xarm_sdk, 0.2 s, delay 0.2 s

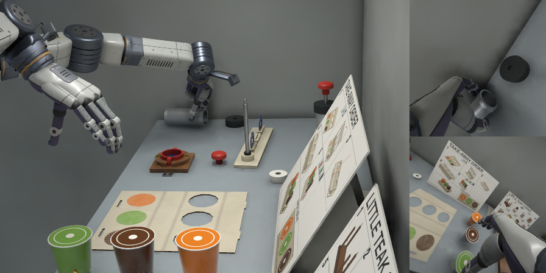R 448 59 251, 0 0 -100, 100 0 0, 96, tips 15 -12 123, 21 106 124, 4 106 125, -13 107 122, -28 104 102. L 393 839 40, -37 1 -93, -1 -100 0, 60, tips 15 -9 125, 24 -84 125, 6 -84 126, -10 -40 67, -21 -39 59. Base. Camera 942 -838 614, -28 89 -35, 96 28 -7
right.set_servo_cartesian([447.5, 58.7, 250.6, -180.0, 0.0, 90.0])
right.set_gripper_position(850)
right.move_thumb(14.9, -12.0, 123.1)
right.move_index(21.1, 105.7, 124.2)
right.move_middle(3.9, 106.3, 125.3)
right.move_ring(-12.5, 106.7, 121.6)
right.move_little(-28.1, 104.4, 102.2)
left.set_servo_cartesian([393.1, 839.3, 40.1, -179.8, 22.0, -0.5])
left.set_gripper_position(534)
left.move_thumb(14.8, -8.6, 124.7)
left.move_index(23.7, -84.0, 125.5)
left.move_middle(6.3, -83.9, 125.6)
left.move_ring(-9.9, -40.3, 66.6)
left.move_little(-21.0, -39.2, 59.4)
base.move(0.0, 0.0, 0.0)

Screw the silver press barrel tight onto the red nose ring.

right.set_servo_cartesian([447.4, 58.5, 250.7, -180.0, 0.0, 90.0])
left.set_servo_cartesian([392.1, 839.7, 29.9, -179.8, 21.9, -0.5])
left.set_gripper_position(422)
left.move_thumb(14.8, -13.5, 124.7)
left.move_index(23.7, -76.1, 125.5)
left.move_middle(6.3, -76.0, 125.6)
left.move_ring(-10.0, -40.1, 66.3)
left.move_little(-21.5, -39.3, 59.5)
base.move(0.1, 0.0, 0.0)
